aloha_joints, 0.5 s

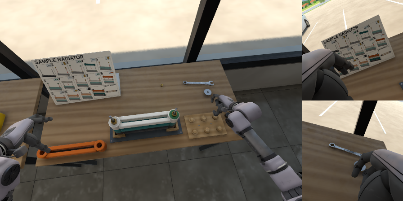R joints -16 39 103 30 -47 43, 429 -449 109, 9 31 -95, 90 -43 -5, 30, tips 15 15 108, 24 77 109, 5 44 74, -11 40 66, -27 37 59. L joints 6 36 136 38 -93 33, 450 310 336, 0 -20 -98, -100 0 0, 96, tips 15 12 123, 26 -105 124, 5 -106 125, -16 -106 122, -40 -102 103. Torso joints 602. Base. Head -17 64. Camera 219 -18 873, 42 -13 -90, -30 -96 0
[0.099, 0.629, 2.367, 0.670, -1.623, 0.572, 1.00, 0.015, 0.012, 0.123, 0.026, -0.105, 0.124, 0.005, -0.106, 0.125, -0.016, -0.106, 0.122, -0.040, -0.102, 0.103, -0.274, 0.686, 1.797, 0.526, -0.821, 0.758, 0.32, 0.015, 0.015, 0.108, 0.024, 0.077, 0.109, 0.005, 0.044, 0.074, -0.011, 0.040, 0.066, -0.027, 0.037, 0.059, 0.602, 0.000, 0.000, 0.000, -0.300, 1.120]

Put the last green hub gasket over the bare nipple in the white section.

[0.099, 0.627, 2.367, 0.668, -1.625, 0.570, 1.00, 0.015, 0.012, 0.123, 0.026, -0.105, 0.124, 0.005, -0.106, 0.125, -0.016, -0.106, 0.122, -0.040, -0.102, 0.103, -0.166, 0.688, 1.447, 0.584, -0.661, 0.646, 0.32, 0.015, 0.016, 0.108, 0.023, 0.077, 0.110, 0.005, 0.044, 0.073, -0.011, 0.040, 0.066, -0.027, 0.037, 0.059, 0.602, 0.000, 0.000, 0.000, -0.298, 1.120]
